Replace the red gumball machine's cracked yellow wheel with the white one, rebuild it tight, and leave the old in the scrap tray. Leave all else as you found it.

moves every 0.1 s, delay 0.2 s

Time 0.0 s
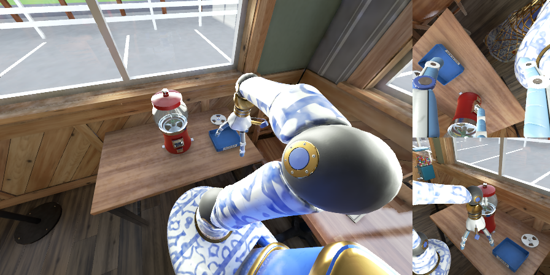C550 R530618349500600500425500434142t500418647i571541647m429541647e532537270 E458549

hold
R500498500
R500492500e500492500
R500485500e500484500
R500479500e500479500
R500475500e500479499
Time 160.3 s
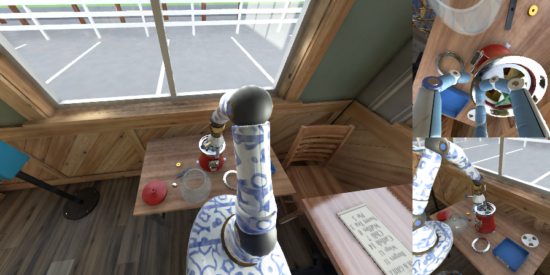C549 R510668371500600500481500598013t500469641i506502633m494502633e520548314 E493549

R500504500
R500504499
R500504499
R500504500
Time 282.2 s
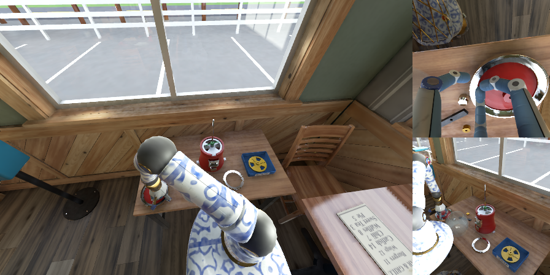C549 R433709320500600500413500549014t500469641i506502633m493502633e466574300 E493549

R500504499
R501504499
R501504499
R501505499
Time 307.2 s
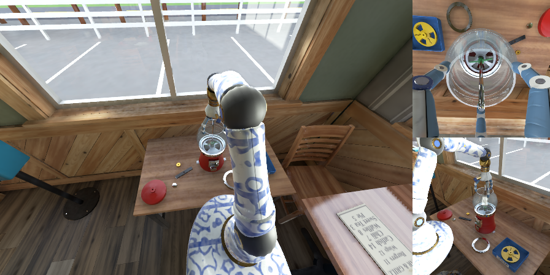C549 R507633388500600500406500533115t500432648i557533647m445531647e516547311 E493549

R501498500
R500498500
hold
hold
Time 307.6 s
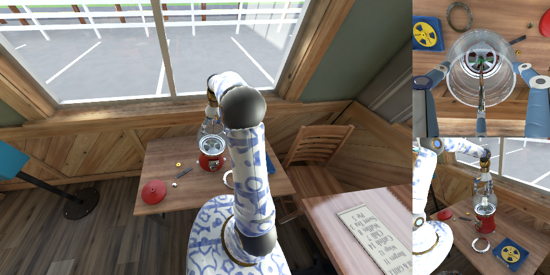C549 R507633388500600500406500533115t500433648i558533647m446531647e516547311 E493549

hold
hold
R501500499t500515502i476488501m523491500
Rt500501500i498499500m502499500
Rt500499500i501500500m499500500
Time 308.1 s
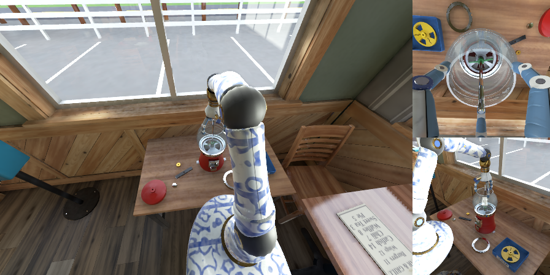C549 R507633388500600500406500533115t500433648i558533647m446531647e516547311 E493549

Rt500498500i501500500m499500500
Rt500498500i501500500m499501500
Rt500498500i501501500m498501500
Rt500494499i506504500m491505500
Rt500490499i510506500m488507500
Rt500492499i508504500
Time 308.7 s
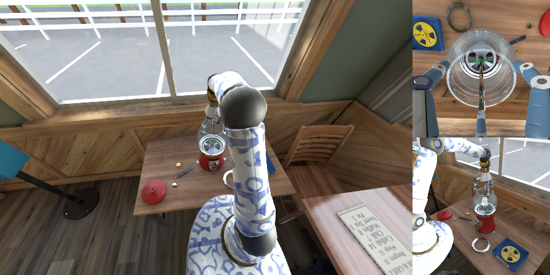C549 R507633388500600500406500533122t500429648i561535646m443533647e516547311 E493549

Ri503501500
hold
hold
R500496500
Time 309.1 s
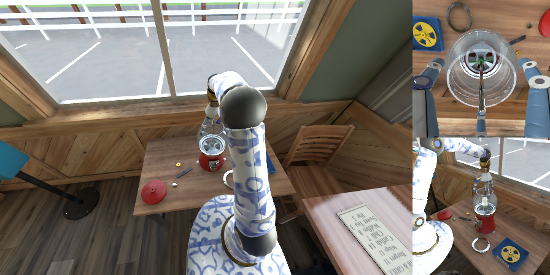C549 R507633388500600500406500533142t500420647i570540646m431540647e516547311 E493549

R500488500
R500482500
R500481500
R500486500
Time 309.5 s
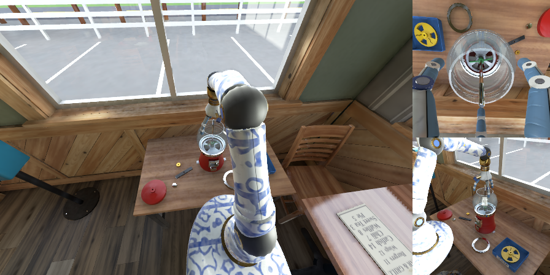C549 R507630388500600500406500533142t500420647i569540647m431540647e516546310 E493549

hold
hold
hold
R501489500t500498500i502501500m498501500
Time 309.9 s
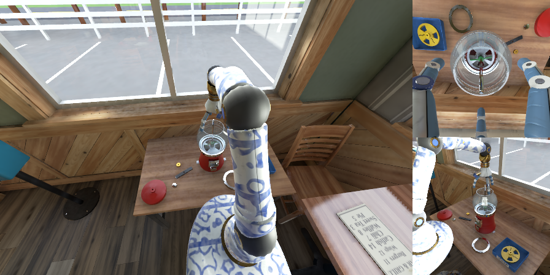C549 R507625388500600500406500533142t500420647i569540647m431540647e516545309 E493549

R503479499
R509478497500502500500
R515485495500503500500
R521497492500504500500
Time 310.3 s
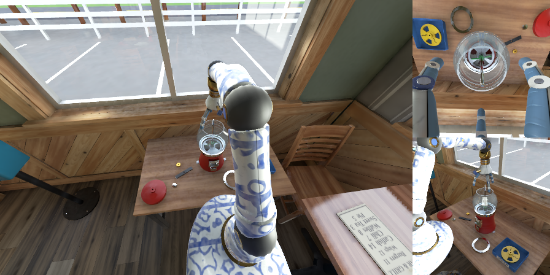C549 R508620387500600500406500534142t500418646i571541646m429541647e517545308 E493549

R527510488500506500500
R532519482500508500500
R535524473500508499500
R535523466500508499500
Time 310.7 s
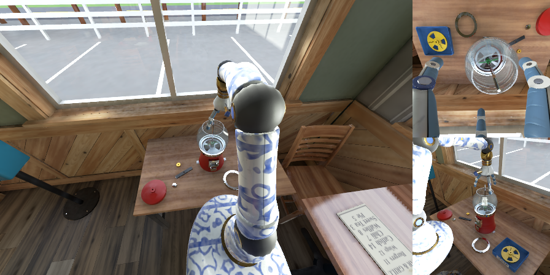C549 R518620383499600500409499541142t500418646i571541646m429541647e520542304 E493549

R531521462500508500500
R526522462499507500500
R522525465499506499500
R518533471499506499500
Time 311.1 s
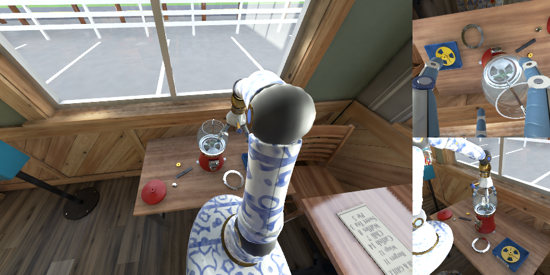C549 R532631368499600501415499552142t500418646i571541646m429541647e526537294 E493549

R515542476500505500500
R511548482500504500500
R508551486500503499500
R506551490499502499500
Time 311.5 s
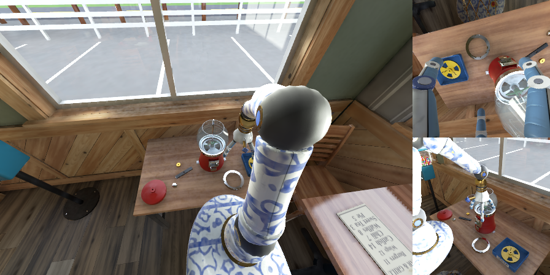C549 R540647356499600501419499559142t500418646i571541646m429541647e528536291 E493549

R505553492500502500500
R504553494
R503554495500501500500e503524541
R502554496
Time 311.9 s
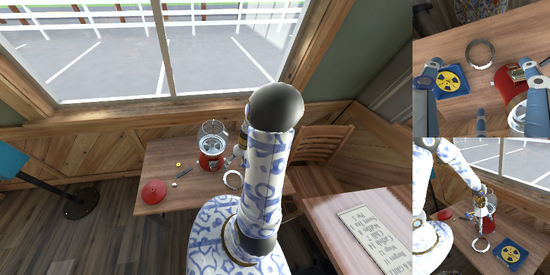C549 R542671352500600500421500561142t500418646i571541646m429541647e528541304 E493549

R501552497
R501549498
R500546499501501500500
R500534500
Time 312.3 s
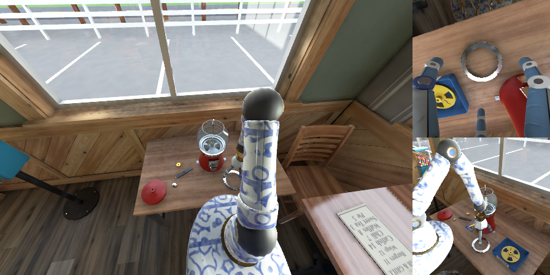C549 R543694350500600499421501562142t500418646i571541646m429541647e531554322 E493549

R500521500
R500510500
R500503500
hold
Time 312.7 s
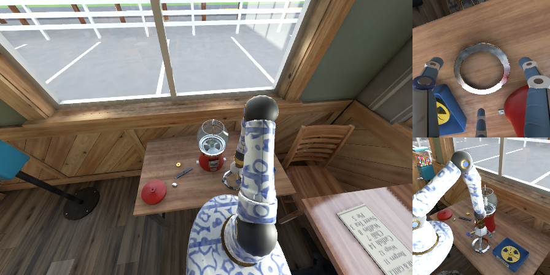C549 R543707350500600500422500562142t500418646i571541646m429541647e536565332 E493549

hold
R500505500
R500512500
R499517499
R499519499
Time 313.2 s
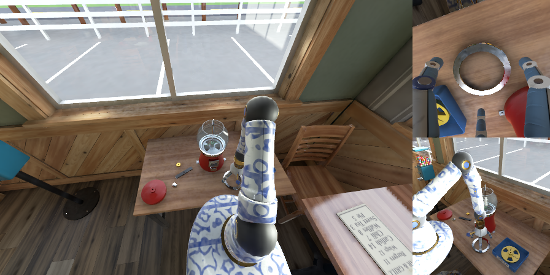C549 R543709350500600500422500562142t500418646i571541646m429541647e537567333 E493549

R500517499
R500512499
R499506500
hold
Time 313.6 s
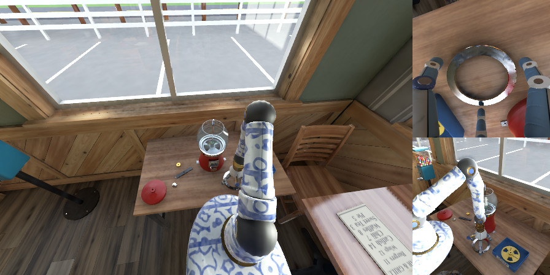C549 R543717350500600500422500562142t500418646i571541646m429541647e539574338 E493549

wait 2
Rt500506500i495497500m505497500
Rt500512500i490494500m510494500
Rt500512500i490494500m510495500
Rt500510500i491495500m509495500
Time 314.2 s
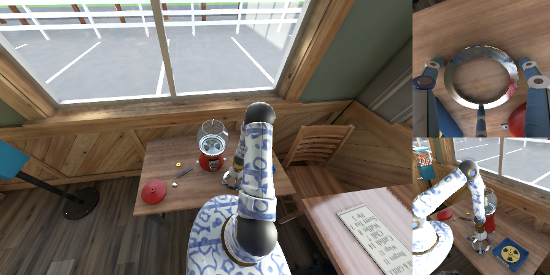C549 R543718350500600500422500562142t500419647i570540647m430540647e540575338 E493549

Rt500499501i497499501m502499501
Rt500503502i491495503m508495503
Rt500508503i485491504m514491504
Rt500510503m515491504
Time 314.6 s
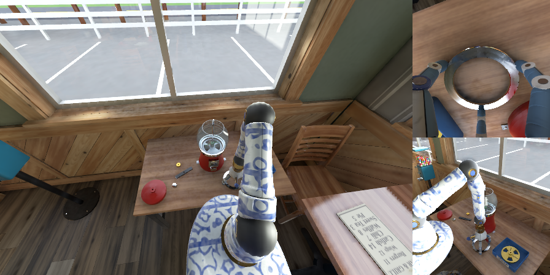C549 R543718350500600500422500562131t500427646i563537646m436537646e540575338 E493549

Rm515492503
Rt500510502
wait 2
R500493500
R500484500
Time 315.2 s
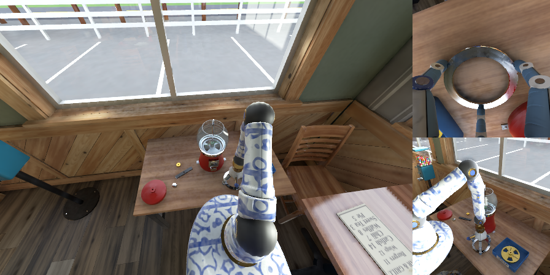C549 R543718350500600500422500562129t500426648i562535647m437536648e539575338 E493549

R500473500
R501463500
R500454500
R499449500500499500500
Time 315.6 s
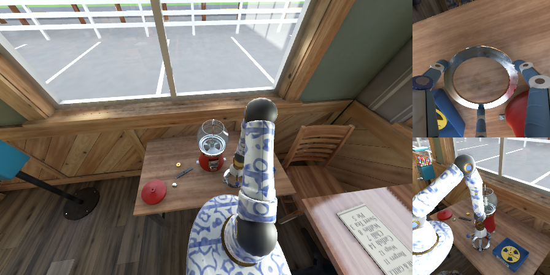C549 R543709350500600500422500562129t500427648i562535647m437536648e538569335 E493549

R499448500e481464464
R499448501499499500500e481468462
R498448502e485471460
R498448501499499500500e490475459
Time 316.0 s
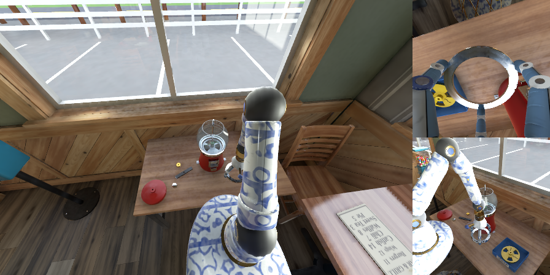C549 R543687350500600501421500562129t500426648i562535647m437536648e531552320 E493549

R497447501
R496447502500498500500
R494448502500497500500
R493448503499497500500
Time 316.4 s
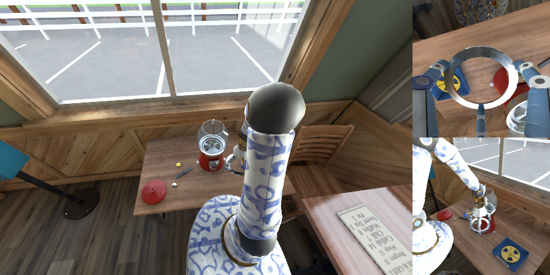C549 R541664350500600500420500560129t500427648i562535647m437536648e527540302 E493549

R489448504499496500500
R485450505500495500500
R479455508500493500500m514491503
R474458513500491500500
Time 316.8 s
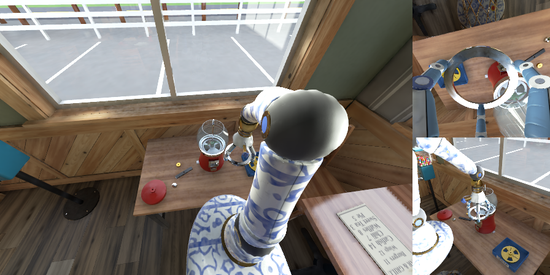C549 R537641351500600500417500556129t500426648i562535647m437536648e528534285 E493549

R473463519500491500500
R472464526500492500500
R474467531499493501500
R475470535500493501500
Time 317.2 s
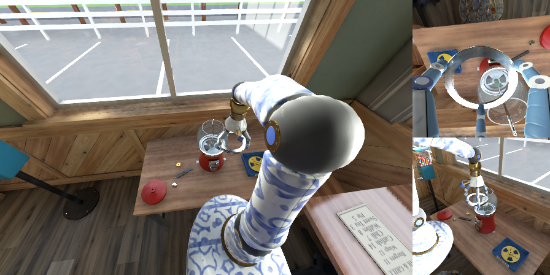C549 R526623357500600500411500546129t500426648i562535647m437535648e528533280 E493549

R476474539500494500500
R477478540500495500500
R480489537500497501500
R484501531501497501500
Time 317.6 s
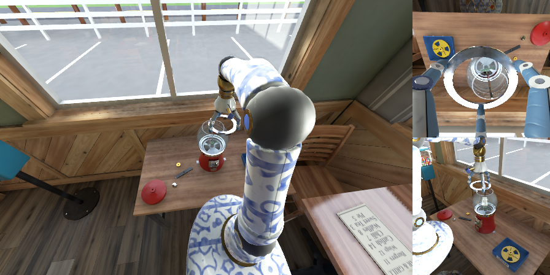C549 R516611373500600499407501537129t500426648i562535647m437535648e523536291 E493549

R488515523
R491526516501499500500
R495534510
R498536504
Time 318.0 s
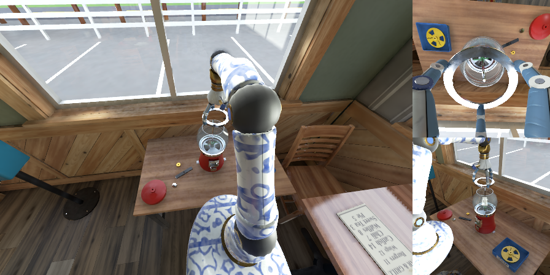C549 R509613385500600499406500533129t500426648i562535647m437535648e519542304 E493549

R499528501
R500517500
R500509500
Re496500499
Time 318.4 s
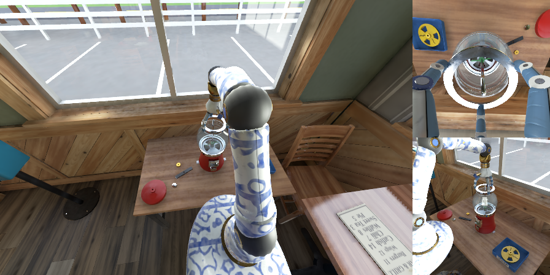C549 R508627387500600500406500533129t500426648i562535647m437535648e517545309 E493549

hold
Rt499509502i486491503
hold
R499500500
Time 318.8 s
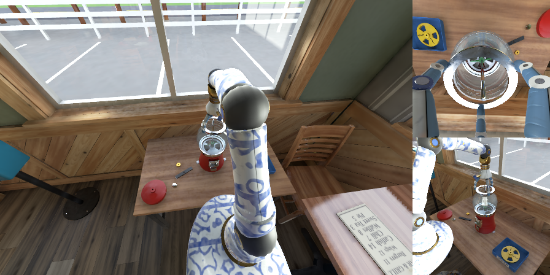C549 R508628387500600500406500533129t500426648i562535647m437535648e516545309 E493549

R498501500
R498501500
R499502500
R499503500500499500500
R499504500
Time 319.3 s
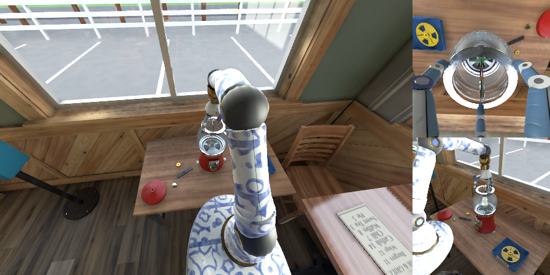C549 R507629387500600500406500533129t500426648i562534648m437535648e516546309 E493549

R500504499
R500504499
R500505500
R500505500
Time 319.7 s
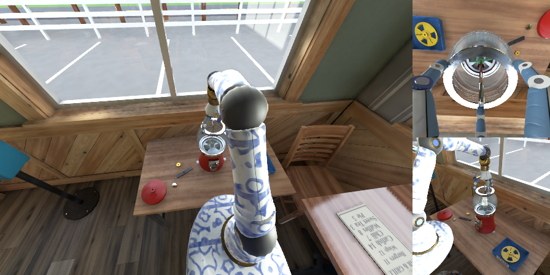C549 R507631387500600500405500532129t500426648i562534648m437535648e516546309 E493549

R500505500
R500499500
hold
hold
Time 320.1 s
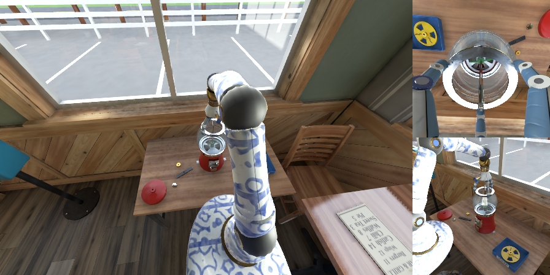C549 R507632387500600500405500532129t500426648i562534648m437535648e515546310 E493549

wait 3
Rt499508502i490494502m510493503
Rt500502501i497498501m503498501
Rt500499500i501500500m500501500
R501500500t500499500i501501500m499501500
Rt500498500i502501500m499501500
Rt500498500m498501500
Rt500494499i505503500m496502500
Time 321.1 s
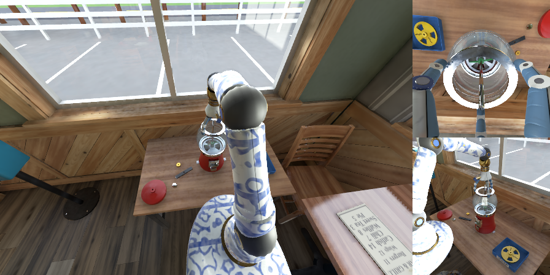C549 R507632387500600500405500532134t500424647i564536648m435537648e516546310 E493549

Ri505504500m496503500
Ri504504499m496503499
Ri502502499
R500499500i501501499
R500491500
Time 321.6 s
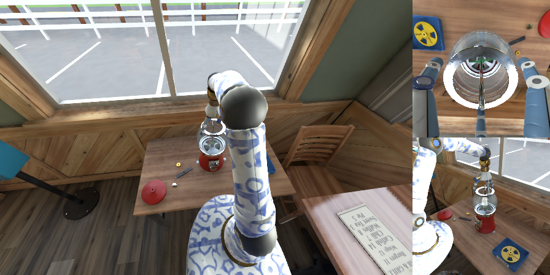C549 R507632387500600500405500532142t500418646i570540647m430540647e516546310 E493549

R500484500m500501500
R500481500
R500483500i500501500
R500490500
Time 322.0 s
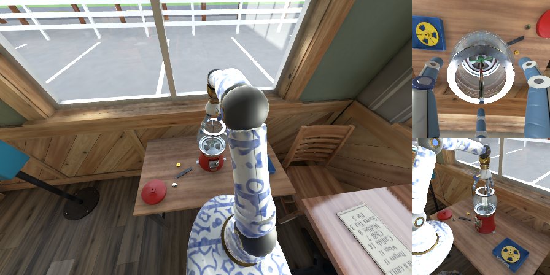C549 R507627387500600500405500532142t500417646i571540646m429541647e516546309 E493549

hold
hold
hold
R499491498500501500500t500503500i497498500m502498500
R498482496500502500500t500509500i492495500m507496500
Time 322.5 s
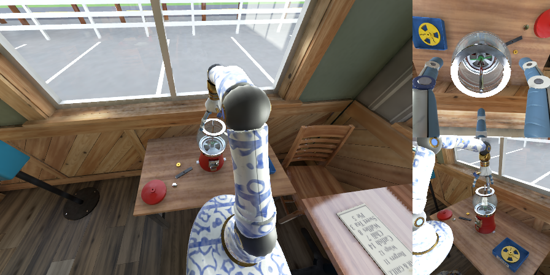C549 R507624387500600500405500532142t500417646i571541646m429541647e516545308 E493549

R494481492t500512500i490494500m510494500
R489486486500501500500t500511500i490494500m509495500
R483498477t500508500i490494500m509495500
R478509471500501500500t500506500i490494500m509495500
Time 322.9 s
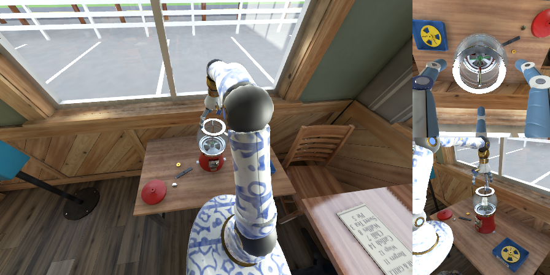C549 R506618385500600500406500534131t500426647i563537647m436537647e516543306 E493549

R474520468500502500500t500505500i490494500m509495500
R472528469499503500500t500506500i490494500m509495500
R471534474499504500500t500507500i490494500m509495500
R470537480500505500500t500508500i490494500m509495500
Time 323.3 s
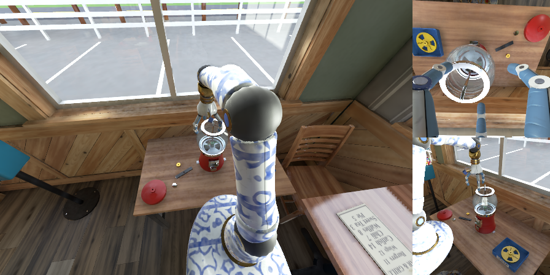C549 R496622374500600501407500536108t500435647i552530647m447531647e516539297 E493549

R469539486500506500500t500508500i490494497m509494500
R469541491499507501500t500508500i490494493m510494497
R469542496500509501500t500508500i490494489m510494493
R470543499500510500500t500508500i491495489m511494489
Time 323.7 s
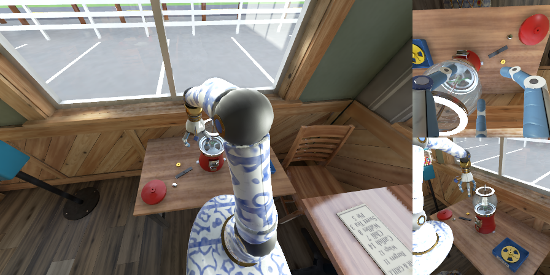C549 R483638365501600500410500543085t500444647i540523646m457525647e511540297 E493549

R472544500500510500500t500510495i496498494m509495488
R474546502500510501500t500512491i497498496m503498494e471523517
R478547503501511501500t500512488m503499496e472525517
R481549502501512500500t500510492
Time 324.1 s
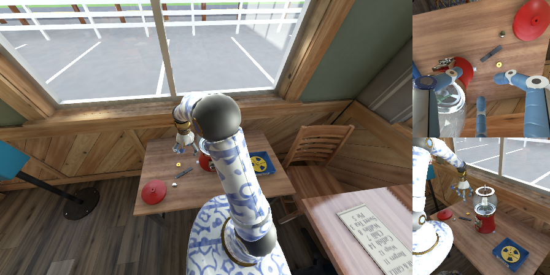C549 R470657364501600499417501555058t500455646i528516634m470517637e500548305 E493549

R485550501500512501500t500505501i495497498m506497497
R488550501500511501500t500499501i500501500m501499500
R491551502501510501500t500501497i501501500
R493552501501510501500t500501498i499500500m500499500
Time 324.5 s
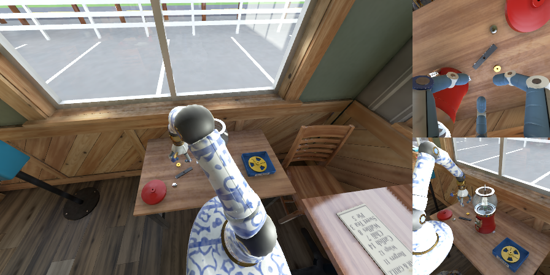C549 R462676365501600499426501567047t500467635i527515633m473516633e488560313 E493549

R496549501501509500500t500503498i495497498m505497497
R498544501501507500500t500501499i501500501m499501500
R499532501500504501500t500500498i502501501
R500520500500502501500
